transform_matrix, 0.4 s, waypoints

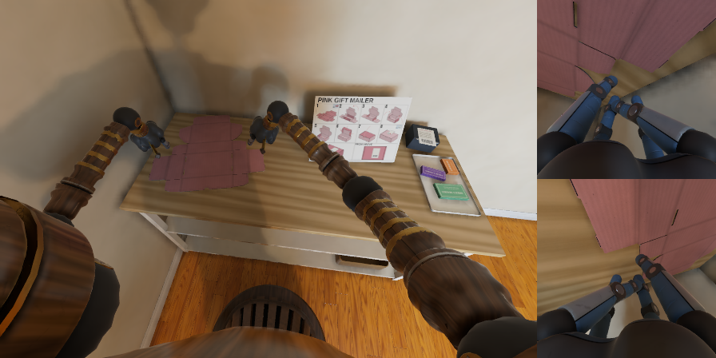R 846 175 865, 32 38 -87, 57 66 49, 0, tips 0 26 162, 32 5 190, -1 35 190, -32 4 190. L 742 637 868, 40 17 -90, -91 10 -39, 0, tips 0 -26 162, 32 -5 189, -1 -35 190, -32 -4 190. Base. Head 8 55. Camera 109 14 1607, 57 8 -82, 14 -99 0
right matrix: -0.756 0.571 0.321 0.846 0.655 0.656 0.376 0.175 0.004 0.494 -0.869 0.865; gripper: 0.000; thumb: 0.000 0.026 0.162; index: 0.032 0.005 0.190; middle: -0.001 0.035 0.190; ring: -0.032 0.004 0.190
left matrix: -0.021 -0.914 0.405 0.742 -0.980 0.099 0.173 0.637 -0.198 -0.393 -0.898 0.868; gripper: 0.000; thumb: 0.000 -0.026 0.162; index: 0.032 -0.005 0.189; middle: -0.001 -0.035 0.190; ring: -0.032 -0.004 0.190
base: 0.000 0.000 0.000
head: 0.140 0.959

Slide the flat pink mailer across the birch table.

right matrix: -0.754 0.569 0.329 0.873 0.657 0.653 0.377 0.181 0.000 0.500 -0.866 0.829; thumb: 0.000 0.027 0.161; middle: -0.001 0.033 0.190
left matrix: -0.020 -0.912 0.409 0.743 -0.979 0.100 0.176 0.650 -0.202 -0.397 -0.895 0.835; thumb: 0.000 -0.027 0.161; index: 0.031 -0.006 0.189; middle: -0.001 -0.032 0.190; ring: -0.031 -0.004 0.189
head: 0.143 0.959
